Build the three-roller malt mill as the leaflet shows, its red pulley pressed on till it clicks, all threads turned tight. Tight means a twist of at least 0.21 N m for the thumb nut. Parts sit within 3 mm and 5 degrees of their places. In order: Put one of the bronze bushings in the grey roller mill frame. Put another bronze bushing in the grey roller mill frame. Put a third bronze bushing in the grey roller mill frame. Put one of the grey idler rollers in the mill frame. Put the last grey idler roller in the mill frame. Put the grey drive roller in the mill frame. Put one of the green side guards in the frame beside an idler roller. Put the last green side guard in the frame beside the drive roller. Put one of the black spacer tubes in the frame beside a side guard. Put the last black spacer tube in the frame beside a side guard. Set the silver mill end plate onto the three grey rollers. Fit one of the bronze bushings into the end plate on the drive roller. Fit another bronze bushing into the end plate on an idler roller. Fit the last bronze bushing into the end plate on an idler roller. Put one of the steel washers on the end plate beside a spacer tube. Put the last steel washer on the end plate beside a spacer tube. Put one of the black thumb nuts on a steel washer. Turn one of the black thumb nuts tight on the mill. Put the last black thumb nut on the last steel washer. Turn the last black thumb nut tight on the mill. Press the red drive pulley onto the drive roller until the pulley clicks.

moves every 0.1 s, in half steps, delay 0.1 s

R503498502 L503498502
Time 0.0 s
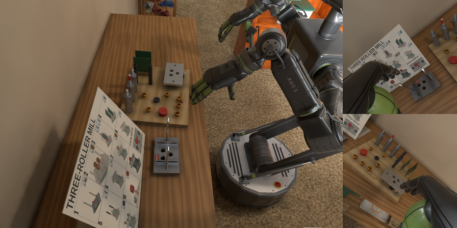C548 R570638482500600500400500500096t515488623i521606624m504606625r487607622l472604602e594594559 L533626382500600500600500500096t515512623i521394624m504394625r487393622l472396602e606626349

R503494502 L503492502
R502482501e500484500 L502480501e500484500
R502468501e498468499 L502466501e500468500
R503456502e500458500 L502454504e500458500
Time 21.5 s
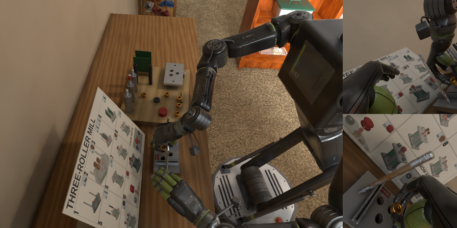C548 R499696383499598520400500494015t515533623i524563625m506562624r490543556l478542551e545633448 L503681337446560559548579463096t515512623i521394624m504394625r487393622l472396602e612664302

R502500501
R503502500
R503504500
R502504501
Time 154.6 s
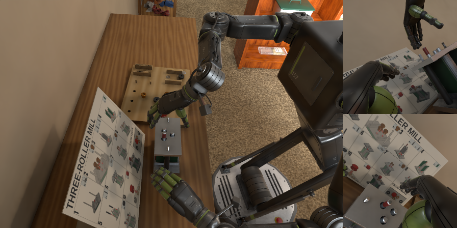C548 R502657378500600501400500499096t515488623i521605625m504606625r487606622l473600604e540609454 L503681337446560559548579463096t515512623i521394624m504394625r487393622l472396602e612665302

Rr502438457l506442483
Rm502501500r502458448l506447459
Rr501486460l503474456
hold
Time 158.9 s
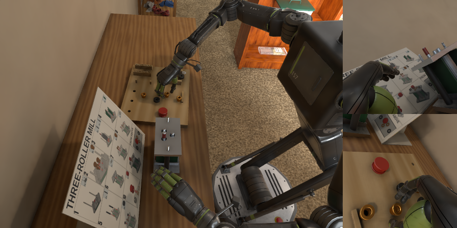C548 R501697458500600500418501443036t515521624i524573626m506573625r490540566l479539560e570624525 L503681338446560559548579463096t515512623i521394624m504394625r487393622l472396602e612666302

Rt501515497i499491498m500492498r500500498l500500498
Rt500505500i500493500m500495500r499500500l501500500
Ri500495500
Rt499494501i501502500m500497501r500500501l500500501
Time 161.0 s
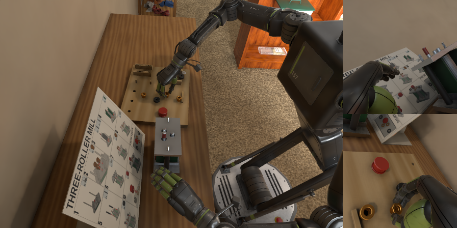C548 R501697458500600501418501443015t515532624i525562625m506562624r490541557l478541551e570624525 L503681338446560559548579463096t515512623i521394624m504394625r487393622l472396602e612666302

R501452493500498500500
R499436466500496500500
R499432439500494500500
R500436419500492500500
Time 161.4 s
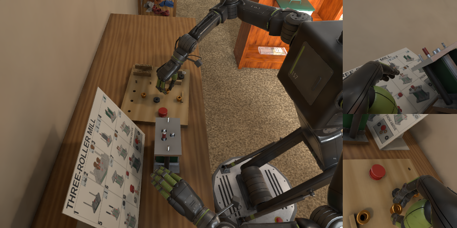C548 R501688455500600501418501442015t515532624i524562625m506562624r490543556l478542551e569621525 L503681338446560559548579463096t515512623i521394624m504394625r487393622l472396602e612666302

R497442412500490500500
R497448409500490500500e448484447
R497452406500490500500t503521492e447478441
R497454406500490500500
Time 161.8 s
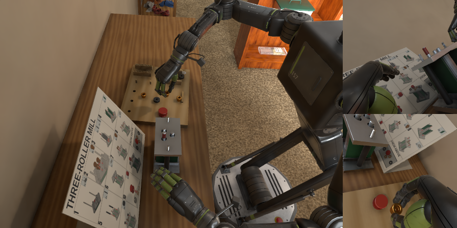C548 R500676436500600501423501436015t515532624i524562625m506562624r490543556l478542551e559619516 L502681338446560559549579463096t515512623i521394624m504394625r487393622l472396602e612665302

R498454408500490500500
R498452408499490502500
R498452408499490502500
R498454408500490500500
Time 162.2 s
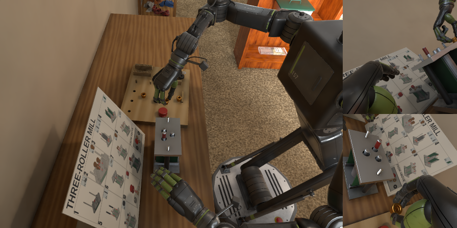C548 R499666415500600501428501431015t515532624i524562625m506562624r490543556l478542551e549615501 L503681338446560559548579463096t515512623i521394624m504394625r487393622l472396602e612665302

R498454408500490500500e467478419
R497456406499490502500t502522491i497486495e474476416
R497458406499490502500e477478412
R500468406500490500500e483488408
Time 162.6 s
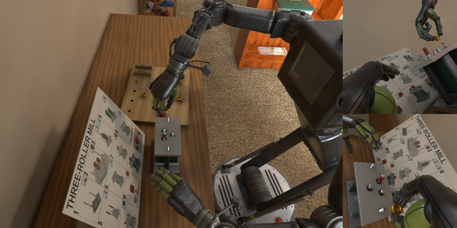C548 R498656394500600501434501425015t515532624i524562625m506562624r490543556l478542551e542610483 L502681337446560559548579463096t515512623i521394624m504394625r487393622l472396602e612665302

R497476412499492502500t502524491e489490413
R500508444499494502500
R500524477t502525490i498484494m499489496
R500520497
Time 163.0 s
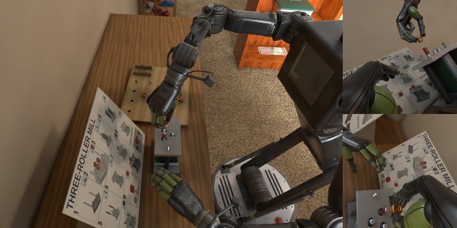C548 R498653376500600501438501421015t515532623i524562625m506562624r490543556l478542551e540608466 L503681337446560559548580464096t515512623i521394624m504394625r487393622l472396602e612665302

Ri497485494
Rt502524491
hold
Rt503523492i498486495m501491496
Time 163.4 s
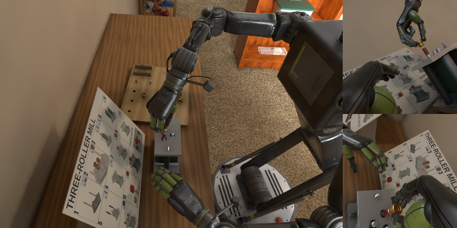C548 R498656375500600501439500421015t514532623i524562625m505562625r490543556l478542551e540610466 L503681338446560559548579463096t515512623i521394624m504394625r487393622l472396602e612665302

R503498502
R503500502t503522492i498487495
R503502502
R504504501t503521493i497488496m499492497
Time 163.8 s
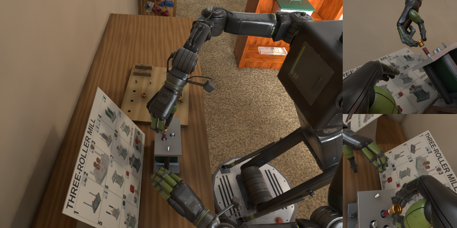C548 R498656375500600501439500421015t514532624i524561625m507562625r490543556l478542551e540610466 L503681337446560559548579463096t515512623i521394624m504394625r487393622l472396602e612665302

R504506501
R503508502t502520493
R503508502
R502506501
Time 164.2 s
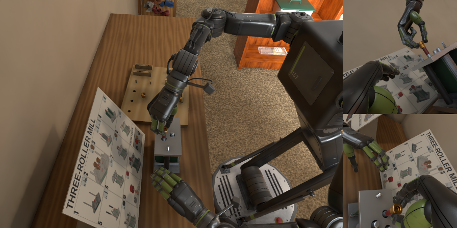C548 R498658375500600501439500421015t515532624i523562625m506562625r490543556l478542551e540611466 L503681337446560559548579463096t515512623i521394624m504394625r487393622l472396602e612665302

hold
hold
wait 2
R502496504
R504496505
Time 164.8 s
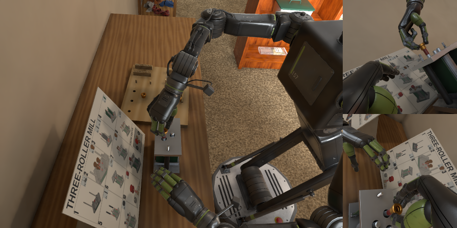C548 R498659375500600501439500421015t515532624i523562625m506562625r490543556l478542551e540612466 L503681337446560559548579463096t515512623i521394624m504394625r487393622l472396602e612665302

hold
R502498504
hold
hold
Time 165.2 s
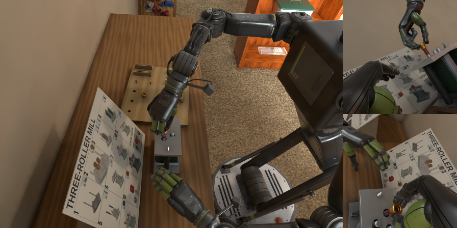C548 R498659375500600501439500421015t515532624i523562625m506562625r490543556l478542551e540612466 L503681337446560559548579463096t515512623i521394624m504394625r487393622l472396602e612665302

R503504502
R503512502
R502514504
R500512503
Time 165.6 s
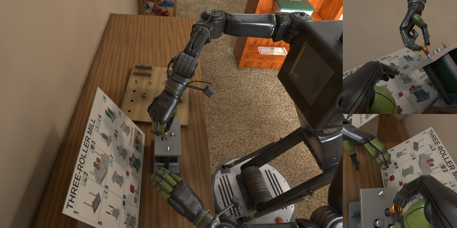C548 R498661375500600501439500421015t515532624i523562625m506562625r490543556l478542551e540613466 L503681337446560559548579463096t515512623i521394624m504394625r487393622l472396602e612665302

R502514501
R503514502
R503514502
R502512504
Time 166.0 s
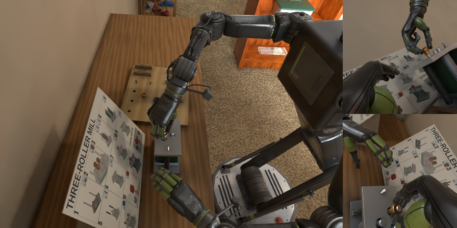C548 R498664375500600501439500421015t515532624i523562625m506562625r490543556l478542551e540615466 L503681337446560559548579463096t515512623i521394624m504394625r487393622l472396602e612665302

R500510503
R502508501t501520493i498487495
R503506502
R503506502
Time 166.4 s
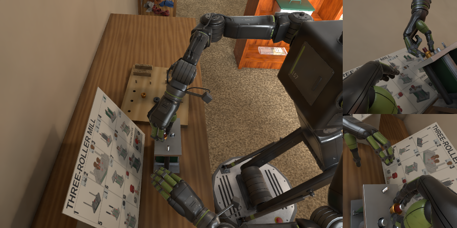C548 R498667375500600501439500421015t515532624i523562625m506562625r490543556l478542551e540616466 L503681337446560559548579463096t515512623i521394624m504394625r487393622l472396602e612665302

hold
hold
hold
R503500502
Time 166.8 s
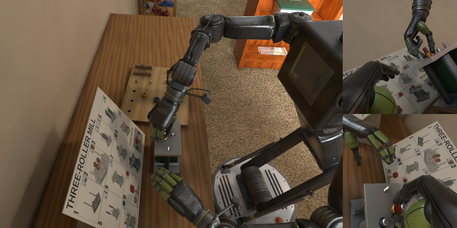C548 R498668375500600501439500421015t514532624i523562625m506562625r490543556l478542551e540617466 L503681337446560559548579463096t515512623i521394624m504394625r487393622l472396602e612665302

R503502502
R502502504
R500502503t501516495i499490497m500493497
Rt500505499i499497499m500498499
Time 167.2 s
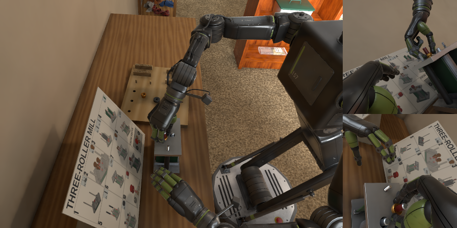C548 R498669375500600500439500421015t514532624i523562625m506562625r490543556l478542551e540617466 L503681337446560559548579463096t515512623i521394624m504394625r487393622l472396602e612665302

Rt500499500i500501500m500501500
Rt500497500i499503500m500503500
Rt500495500i500505500m500505500
Ri500504500
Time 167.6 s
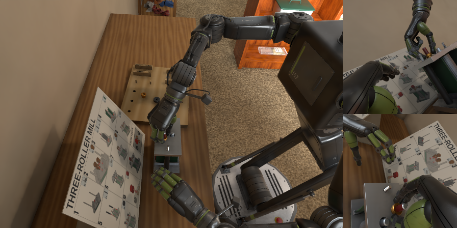C548 R498669375500600500439500421020t514530624i523564625m506565625r490543556l478542551e540617466 L503681337446560559548579463096t515512623i521394624m504394625r487393622l472396602e612665302

Rt500496500
Ri500502500
Rt500497500i500502500
Rt500497500
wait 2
R503476502t501499501i500502501m501500500r500497510l501497509
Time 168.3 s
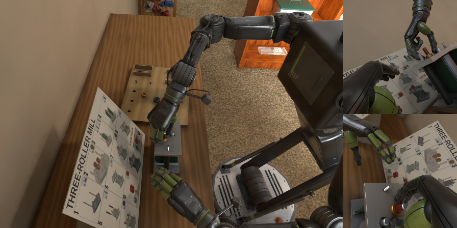C548 R498669375500600500439500421028t514525623i524568625m506568625r490543556l478542551e540617466 L503681337446560559548579463096t515512623i521394624m504394625r487393622l472396602e612665302

R502452507t501501500i500501500m501499499r500498507l501498506e499470504
R498438522500502500500t501501500i500501500m501500500
R493442542500506500500t500498500i500502500m500503500r500500502l500500502
R483466571500510500500t500496501i500504501m500505501
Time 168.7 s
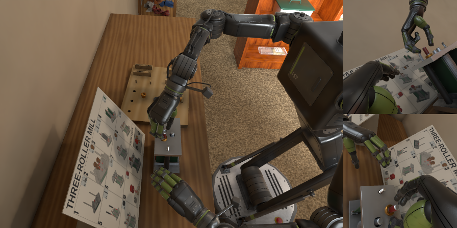C548 R498661377500600501438501422028t515525624i524569625m507568624r490541563l479540557e540612468 L503681337446560559548579463096t515512623i521394624m504394625r487393622l472396602e612666302

R475502594500514500500i500503500r500500502
R470522604498514499500r500500502l500500501
R472528602498514499500e517512569
R474530599500514500500
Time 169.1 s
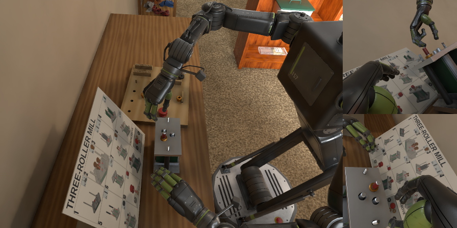C548 R492659395500600500431500428036t515521625i524572625m507572625r490541565l478539559e542613482 L503681337446560559548579463096t515512623i521394624m504394625r487393622l472396602e612666302

R474530599503514500500
R476532600501514498500l501500500
R474530602500514500500
R474532602500514500500e524512547
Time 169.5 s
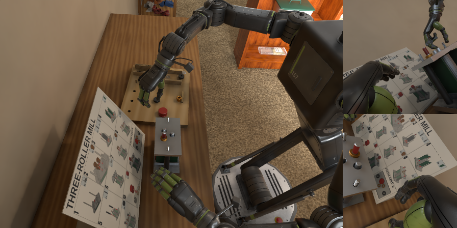C548 R486666417501600501424501436036t515521625i524573625m507572625r490540566l478539559e547616496 L503681337446560559548579463096t515512623i521394624m504394625r487393622l472396602e612665302

R474532599500514500500e524510541
R475534597500514500500e523512538
R475538597500514500500e523516533
R475542592500512500500e519516525
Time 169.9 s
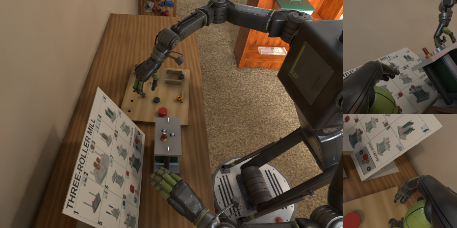C548 R480674438501600500417501444036t515521625i524573625m507572625r490540566l479539559e552618506 L503681338446560559548579463096t515512623i521394624m504394625r487393622l472396602e612666302

R477548581502512501500
R487552553
R496542522
R501524506500502500500
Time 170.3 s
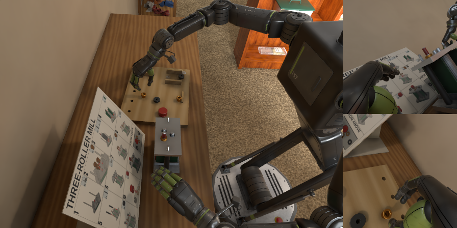C548 R475685455501600501413501451036t515521625i524573625m507572625r490540566l479539559e556622511 L503681338446560559548579463096t515512623i521394624m504394625r487393622l472396602e612666302

R503506500
hold
hold
hold
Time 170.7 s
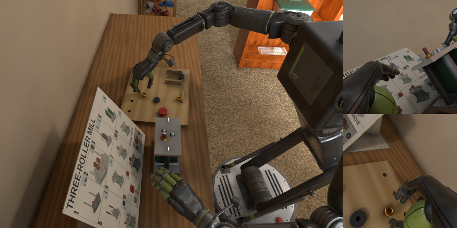C548 R474688456501600501413501452036t515521625i524573625m507572625r490540566l479539559e556624511 L503681338446560559548579463096t515512623i521394624m504394625r487393622l472396602e612666302

hold
R501498498
hold
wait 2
R501516498
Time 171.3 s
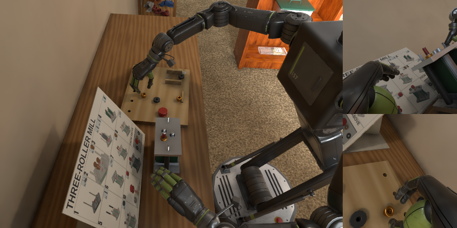C548 R474688456501600501413501452036t515521625i524573625m507572625r490540566l479539559e556624510 L503681338446560559548579463096t515512623i521394624m504394625r487393622l472396602e612666302

R502536497
R501538498
R502528501
R503514500
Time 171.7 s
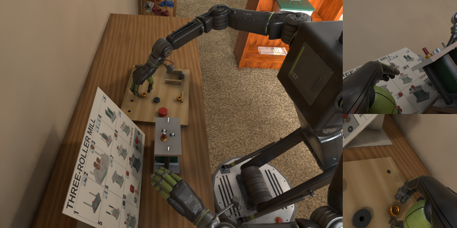C548 R474695455501600501413501452036t515521625i524573625m507572625r490540566l479539559e555627509 L503681338446560559549579463096t515512623i521394624m504394625r487393622l472396602e612666302

R503502500
hold
Rt500507500i500495500m500494500
Rt500512500i500489500m500488500
Rt500508500i500489500
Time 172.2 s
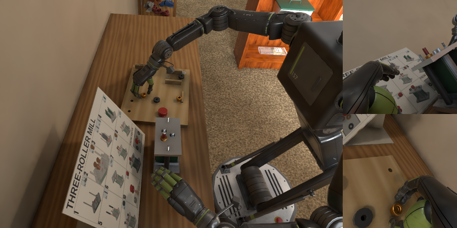C548 R474697455501600501413501452030t515524625i524570625m507569626r490540566l479539559e555628509 L503681338446560559548579463096t515512623i521394624m504394625r487393622l472396602e612666302

Rt500505500i500495500m500494500
Rt501506498i500498499m499497498
Rt502519494i499494498m499492496r500500498l500500498
Rt503529489i498488496m499487494r500500497
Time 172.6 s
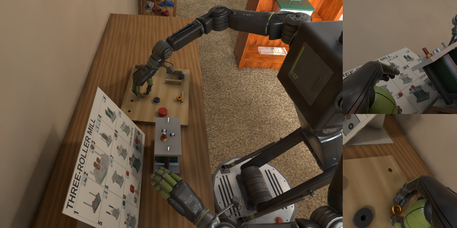C548 R474697455501600501413501452018t515530625i524563625m506563626r490540566l479539559e555628509 L503681338446560559548579463096t515512623i521394624m504394625r487393622l472396602e612666302

Rt502527489i498487496m500486494l501500497
Rt502526489i498486495m500485493r500500497
Rt500518494i498490497m500488496r500500497l501501498
Rt500516495i498491497m499489496l500500498
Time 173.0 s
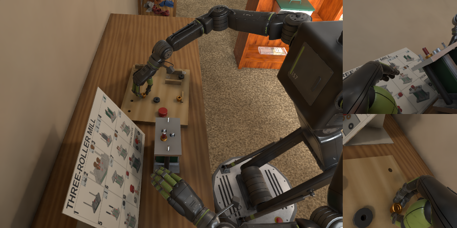C548 R474697455501600501413501452015t516533624i524563625m507563625r490540562l479539556e555628509 L503681338446560559548579463096t515512623i521394624m504394625r487393622l472396602e612666302

Rt500515495m499490496r500500497l500500498
Rt500514495i499493498m499491496l500500498
Rt500513496i499494498m500492497r500501497l500501498
Rm500493497r500501497l500501498
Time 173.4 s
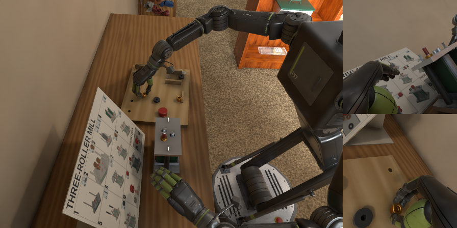C548 R474697455501600501413501452016t516531624i524563625m506562625r490540559l479540554e555628509 L503681338446560559548579463096t515512623i521394624m504394625r487393622l472396602e612666302

Rl500501498
Rt500514496m499492497r500501498
R503494500l500501499
R503474500r500502499
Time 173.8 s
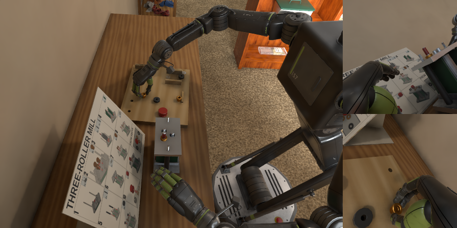C548 R474697455501600501413501452016t516531624i524562625m506562626r490541557l478541551e555628509 L503681338446560559548579463096t515512623i521394624m504394625r487393622l472396602e612666302

R505450494t499515495
R513436467
R522432436e489472489
R527436417e480472477
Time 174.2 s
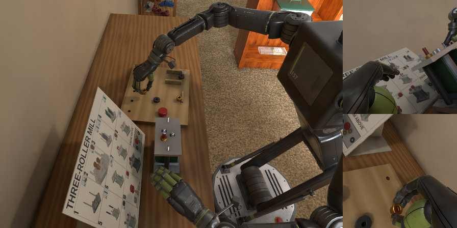C548 R476686450501600500413501452016t515532624i524562625m506562626r490543556l478542551e556624510 L503681338446560559548579463096t515512623i521394624m504394625r487393622l472396602e612666302

R530444409t501517495i499492498m500490496e476474469
R534452407500498500500t501518494m500490495e476480466
R533452409t501520493i498491497m500489495
R533456409i498491497
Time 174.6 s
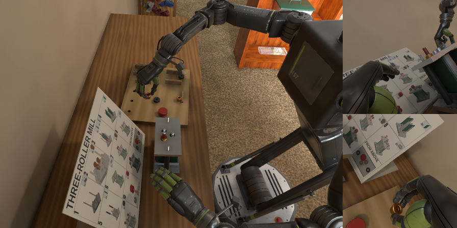C548 R482675431500600501413501451015t515532624i524562625m506562625r490543556l478542551e551619504 L503681337446560559549579463096t515512623i521394624m504394625r487393622l472396602e612665302

R532452406
R532454406
R531454408t500513496i499494498m500492497e473474436
R534458407
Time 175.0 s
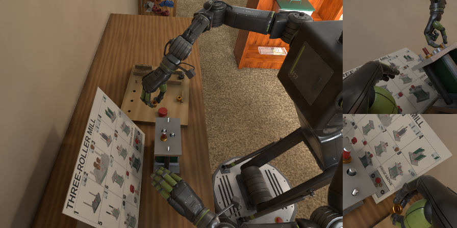C548 R489665410500600500413501451015t514532624i524562625m506562625r490543556l478542551e545615493 L503681337446560559548579463096t515512623i521394624m504394625r487393622l472396602e612665302

R535460406
R532468406
R530482412
R521508443
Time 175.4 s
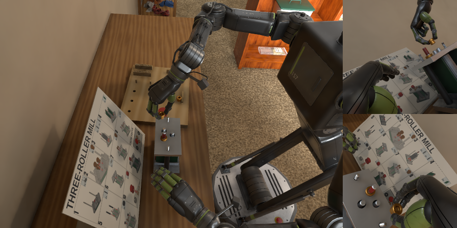C548 R496658389501600501413501451016t514531624i524562625m506562626r490543556l478542551e541611477 L503681337446560559548579463096t515512623i521394624m504394625r487393622l472396602e612666302

R510528477
R504524498e499508492
hold
R500496503499500502500
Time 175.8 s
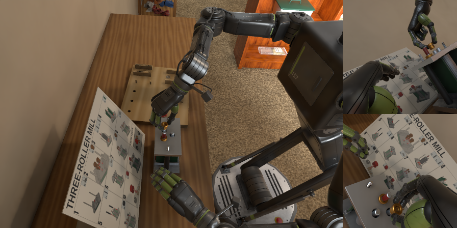C548 R498662383501600501413501451016t514531624i524562625m506562626r490543556l478542551e540612470 L503681337446560559548579463096t515512623i521394624m504394625r487393622l472396602e612665302

hold
hold
R502502501500500503500
R500504503
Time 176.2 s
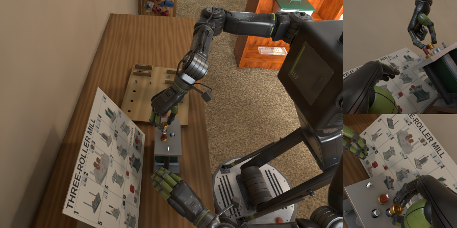C548 R498662383500600501413500451016t514531624i524562625m506562626r490543556l478542551e540612470 L503681337446560559548579464096t515512623i521394624m504394625r487393622l472396602e612665302

R502506504
R501506506
R502508504
R502508501
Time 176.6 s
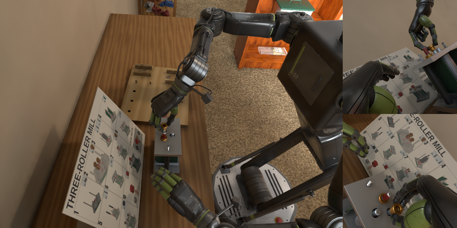C548 R498664383499600501413500451016t514531624i524562625m506562626r490543556l478542551e540613470 L503681337446560559548579463096t515512623i521394624m504394625r487393622l472396602e612665302

R502506501
R502506501
R500506503
R500506503
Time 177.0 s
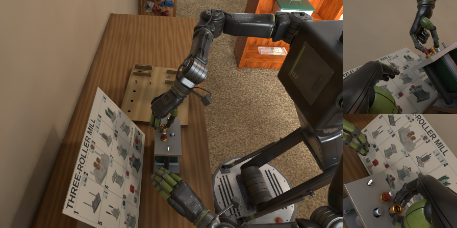C548 R498666383499600501413500451016t514531624i524562625m506562626r490543556l478542551e540614470 L503681337446560559548579463096t515512623i521394624m504394625r487393622l472396602e612665302

R503506502
R503506502
hold
Rt501516495i498493498m500491496
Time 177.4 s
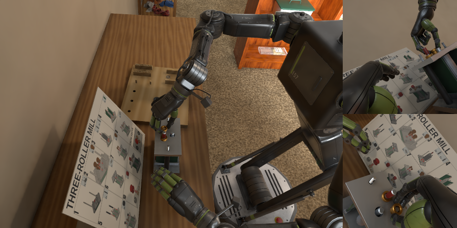C548 R498668383499600501413500451016t514531624i524562625m506562626r490543556l478542551e540615470 L503681337446560559548579463096t515512623i521394624m504394625r487393622l472396602e612665302

hold
Rt501514496i499494498
hold
hold
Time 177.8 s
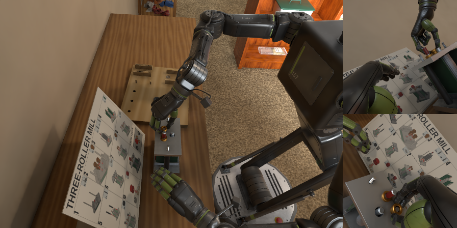C548 R498668383499600501413500451016t515531624i524562625m506562625r490543556l478542551e540615470 L503681337446560559548579463096t515512623i521394624m504394625r487393622l472396602e612665302

R500498503
R502498504
R502498504
hold
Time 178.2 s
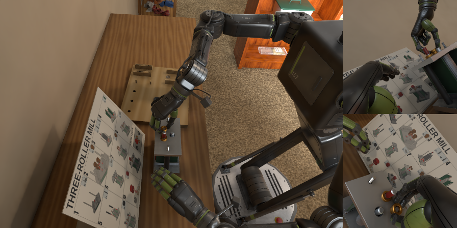C548 R498668383499600501413500451016t515531624i524562625m506562625r490543556l478542551e540615470 L503681337446560559548579463096t515512623i521394624m504394625r487393622l472396602e612665302

hold
hold
R503502502
R503504502
R500502503t500512497i499495499m500494498
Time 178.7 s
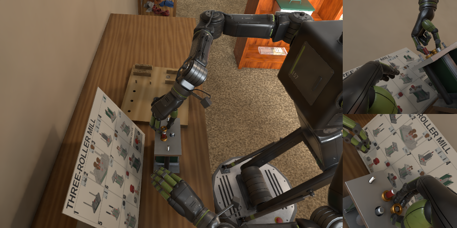C548 R498668383499600501413500451016t515531624i524562625m506562625r490543556l478542551e540616470 L503681337446560559548579463096t515512623i521394624m504394625r487393622l472396602e612665302

R500500503t500504499i500498499m500498499
Rt500499500i500501500m500501500
Rt500497500i500503500m500503500
Rt500495500i500505500m500505500
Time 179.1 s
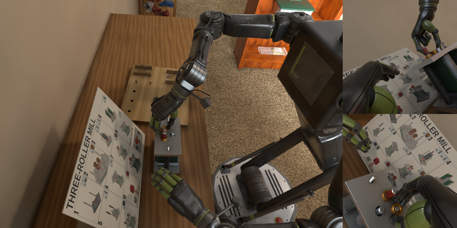C548 R498669383499600501413499451018t515530624i524563625m506563626r490543556l478542551e540616470 L503681337446560559548579463096t515512623i521394624m504394625r487393622l472396602e612665302

Rt500494500i500506500m500506500r500498504l501498502
Ri500504500m500504500r500499504l500499503
Rt500495500r500498507l501498506
hold
